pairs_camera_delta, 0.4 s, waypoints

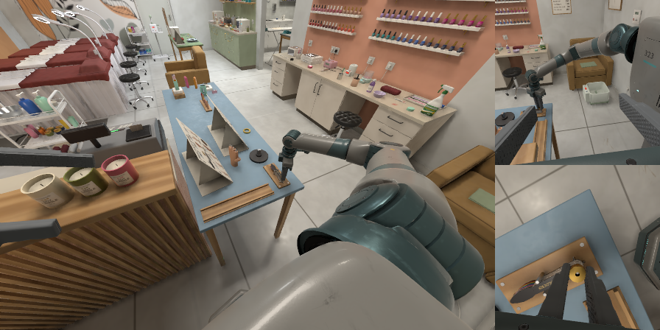R 202 63 934, 0 69 72, -18 71 -68, 23. L -269 35 248, 89 4 45, 34 61 -72, 128. Base. Camera 779, 0 -69 -72

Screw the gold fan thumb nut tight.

R: position x=+0 y=+0 z=+1 rotation rx=-0.2 ry=+40.9 rz=+42.6 grip=-5 | L: position x=+0 y=+0 z=+0 | base forward=+0 left=+0 turn_left=+0.0
